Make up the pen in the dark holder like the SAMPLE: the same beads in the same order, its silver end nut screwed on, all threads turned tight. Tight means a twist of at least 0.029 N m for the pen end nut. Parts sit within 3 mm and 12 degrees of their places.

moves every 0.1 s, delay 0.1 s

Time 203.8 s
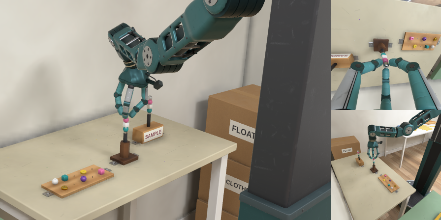C520 R477647651485598489420482443018t500483652i515509653m485509653e503588588

R500501500500450500500
R500500500501459500500
R500500500501474500500
hold
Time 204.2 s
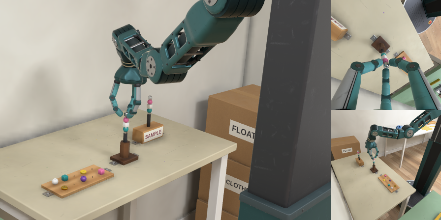C520 R477647651495598483472482406018t500483652i515509653m485509653e505592585

R500500500500498501500
hold
hold
R500500500500502500500t500501500i499499500m501499500
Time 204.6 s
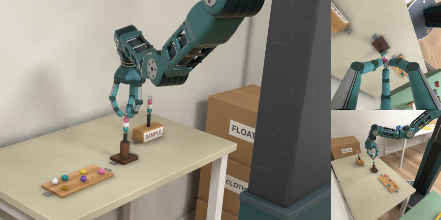C520 R477647651495598483477482404018t500483652i515509653m485509653e505592585

R500500499500506500500t500505500i496497500m504497500
R500500499500518500500
R500500499500531500500t500505500i495497500m505497500
R501500499500545500500t500501500i498499499m502499499
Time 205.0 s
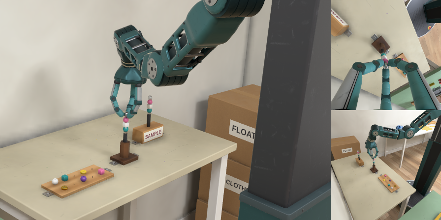C520 R477647651493598483466482408013t500486652i513507653m487507653e505592585

R501500499499555500500t500504498i494497497m506497497
R501500499499559499500t500506496i491495494m509495494
R500500499500561499500
R500500499500561499500
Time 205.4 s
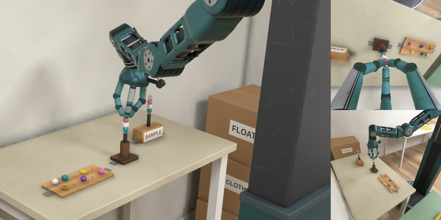C520 R477647651483598492413481455010t500487652i511507653m488507653e502586589

R500499499500561500500i493496496
R500499499500560500500
R500499499500560500500m508495496
R500499500499560500500
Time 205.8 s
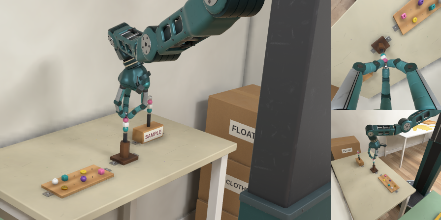C520 R477648651483598508409482538010t500487652i511506652m488507652e500577595

R500500500499561500500
R500499500500561500500
R499500499500561500500
R499500500500561500500
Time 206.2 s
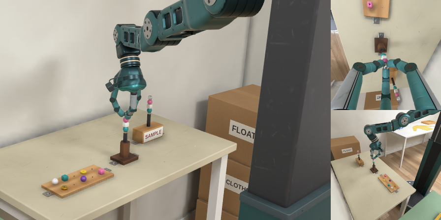C520 R477647651495598518471482594010t500487652i511506652m488507652e501571599

R499500501500561501500
R500500501500560501500
R500500500500560500500
R500500500500561500500
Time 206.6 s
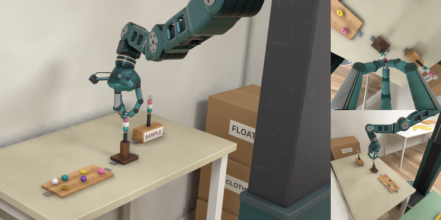C520 R477647651512598514562482576010t500487652i511506652m488507652e507581595

R499500501500561500500
R500500501500560500500
R500501501501560500500
R500501501501561500500
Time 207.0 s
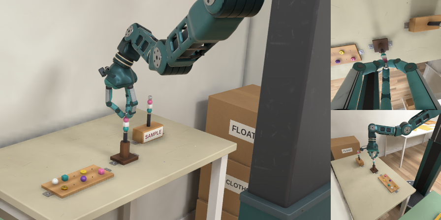C520 R477647651519598499598481501010t500487652i511506652m488507652e509589590

R501500500501559500500
R500500500501551500500
R499500500501539500500
R500500500500523500500
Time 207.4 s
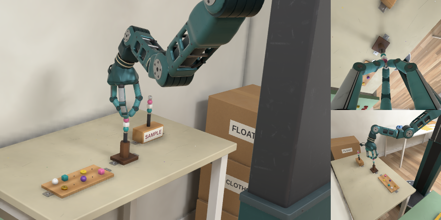C520 R477648651513598487570482431010t500487652i511506652m488507652e508593586

R500500500
hold
hold
Rt500504498i495496497m506496497
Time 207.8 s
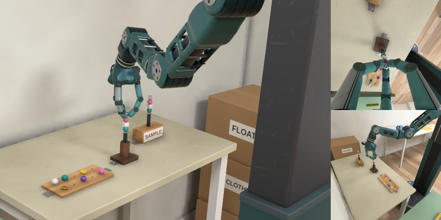C520 R477648651511598486560482422010t500487652i511506652m488507652e508593586

R500499500500499500500t500501499i498499499m502499499
R500499500500498500500t500499500i501500500m499500500
R500500500500495500500t500499500i501501500m499501500
R500500499500483500500t500498500i502501500m498501500
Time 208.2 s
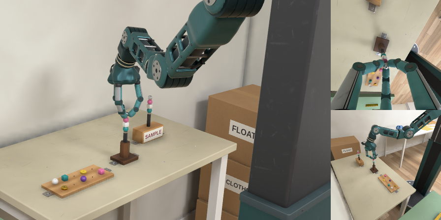C520 R477647651511598486562482424012t500486652i512507652m487507653e508593586

R500500499500469500500
R500500499500455500500
R500500499500445500500t500499500i501501500m499501500
R499500499500440500500
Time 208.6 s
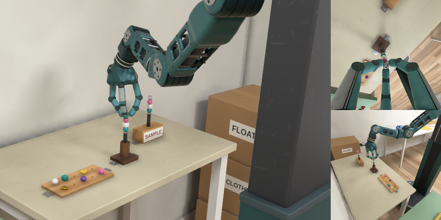C520 R477648651517598493591482463016t500484652i514508652m486508653e509591588

R499500499499440501500t500499501i501501500
R500500499499440501500
R501499499500439500500
R501499499500440500500
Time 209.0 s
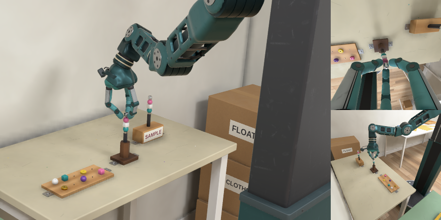C520 R477648651516598508587482546018t500483653i515508652m485509653e508584593

R501499499499439500500
R501500500499439500500
R501500500500440500500
R501499499500440500500
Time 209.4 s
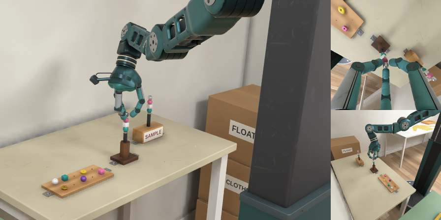C520 R477648651504598518520482596018t500483653i515509652m485509653e504574598

R501499499500439500500
R500499500500439500500
R500500500500440499500
R500500501500440499500
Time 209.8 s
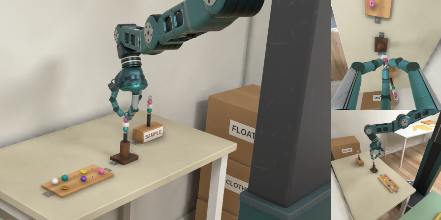C520 R477647651488598515439481577018t500483653i515509652m485509653e501573598

R500501500500439499500
R500500501500439500500
R500500500500439500500
R500500501500440500500
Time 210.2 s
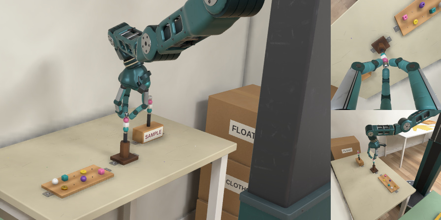C520 R477647651482598500402482502018t500483653i515509652m485509653e501582592

R499501501500440500500
R499500501501439500500
R499500500501441500500
R500500500501449500500
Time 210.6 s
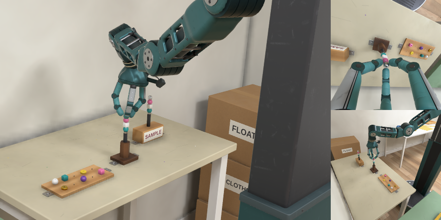C520 R477647651487598487428482433018t500483653i515509652m485509653e503588588

R500500500500461500500
R500500500500478500500
hold
hold
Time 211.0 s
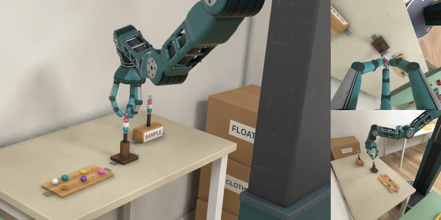C520 R477647651496598483477482404018t500483653i515509652m485509653e505592585

hold
R500500500500502500500t500506500i496498500m504497500
R500500500500506500500
R500500500500517500500t500506500i496498500m505497500
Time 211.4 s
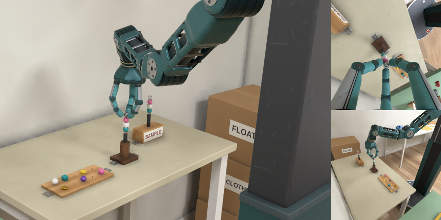C520 R477647651496598483476482405017t500484653i514508652m486508653e505592585

R501500499500530500500t500502499i499499499m502499499
R501500499500545500500t500504498i494497497m506497497
R501501499500555500500t500507496i491495495m509495494
R501500499500560500500
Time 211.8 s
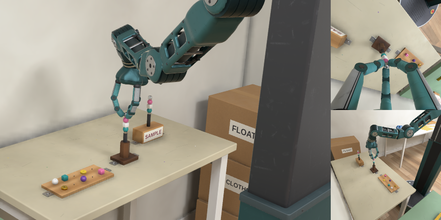C520 R477648651489598486440482422011t500487653i513507653m488507653e504590587

R500500499500560500500
R500500499500560499500
R500499499500561499500m508496496
R500499499500561500500
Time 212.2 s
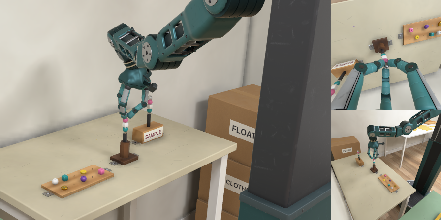C520 R477648651482598502402482506010t500488652i512507652m488507652e500579593

R500500499500561500500
R499500499499560500500
R499499500499560501500
R499499500500561501500
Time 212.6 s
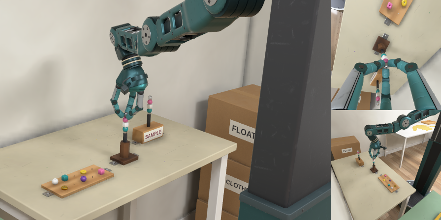C520 R477648650490598515442482579010t500488652i512507652m488507652e501570599

R499500500500561500500
R499500500500561500500
R500500501500561500500
R500500501500560500500
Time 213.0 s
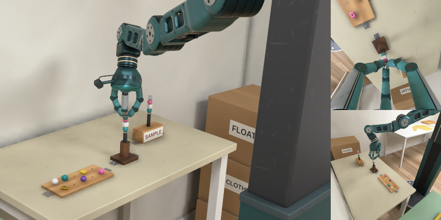C520 R477648650505598517525482595010t500488652i512507652m488507652e505577597

R499500501500560500500
R500500501501561500500
R500500501501560500500
R500500501500560501500
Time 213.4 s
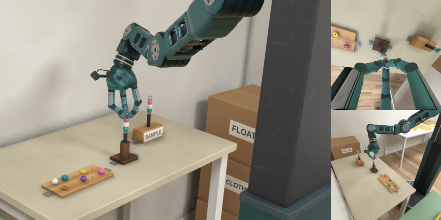C520 R477648651517598508589481542010t500488652i512507652m488507652e508586592

R501500501500560501500
R501501501501561500500
R500501500501559499500
R500500500500551500500
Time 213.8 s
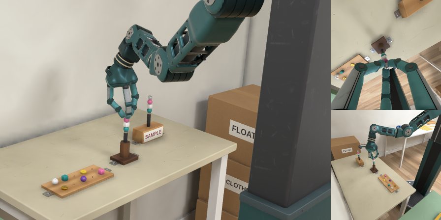C520 R477648651516598492589482459010t500488652i512507652m488507652e509592587

R500500500500540500500
R500500500501522500500
R499500500501508500500
R500500499
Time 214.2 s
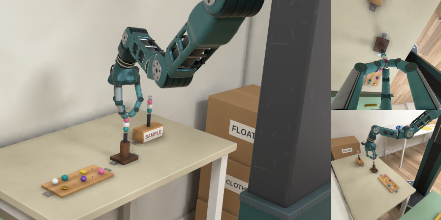C520 R477648651511598486561483422010t500488652i512507652m488507652e508594585

hold
hold
Rt500504498i493497497m506497497
R500499500499499500500t500501499i498499499m502499499
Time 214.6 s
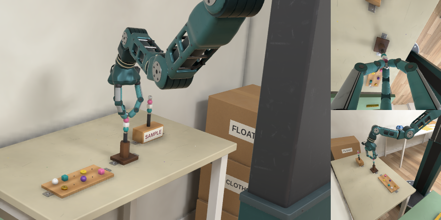C520 R477648651511598486560483422010t500488652i512507652m488507652e508594585

R500499500499498500500t500499500i501500500m499500500
R500500500500494500500t500499500i501501500m499501500
R500500500500483500500t500498500i502501500m498501500
R500500499500470500500t500498500i502501500m498501500
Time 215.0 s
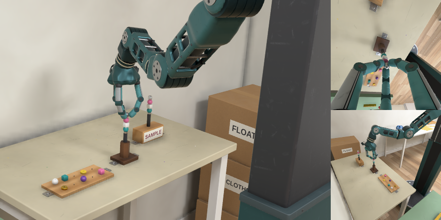C520 R477648651512598487566482427013t500487653i514508653m487508653e508593586

R500500499500455500500t500497500i502501500m498501500
R500500498500445500500t500497500i501500500
R499499499500440500500
R499500499500440500500
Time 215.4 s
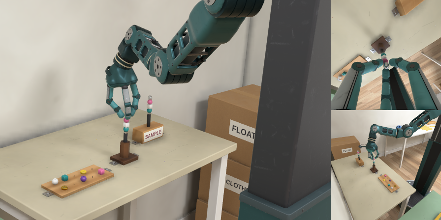C520 R477648651519598499598481494018t500483652i515509653m485509653e509590589

R500500499500440500500
R501500499499440500500
R501499500499439500500
R501499500499439500500
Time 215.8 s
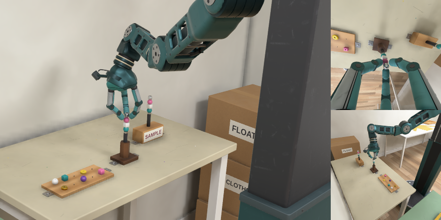C520 R477648651513598514567481572019t500483653i515509653m485509653e507582595

R501500499500439500500
R500500499500440500500
R500500499499440500500
R501498500499440500500
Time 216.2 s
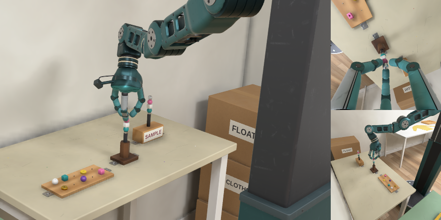C520 R477648651498598519488481598019t500483653i515509653m485509653e503573599

R501499500500439500500
R501500500500439500500
R500500500500439500500
R500500501500439500500
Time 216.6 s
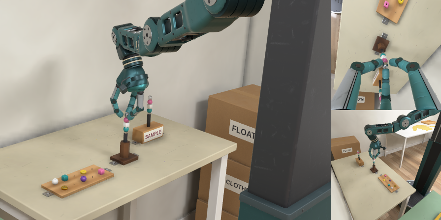C520 R477648651484598510417481553019t500483653i515509653m485509653e501575596

R500500501501439500500
R499500501501440500500
R499501500500440499500
R499500501500440499500
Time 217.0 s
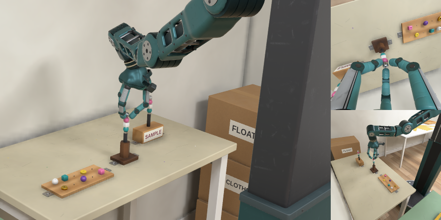C520 R477648651482598494406481470019t500483653i515509653m485509653e501584591

R500500501500439500500
R500500501501441500500
R500500500501449500500
R499500500501461500500
